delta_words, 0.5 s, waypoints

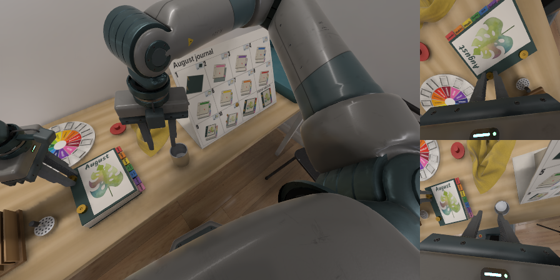R -129 360 250, -13 99 5, 96 12 26, 46. L -410 451 187, 0 100 0, 23 0 -97, 20. Base. Head -27 54. Camera 502, 0 81 58, 100 0 0

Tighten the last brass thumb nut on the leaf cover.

R right 0 tipaway 0 L right 0 cw 10 close 20 B500500500
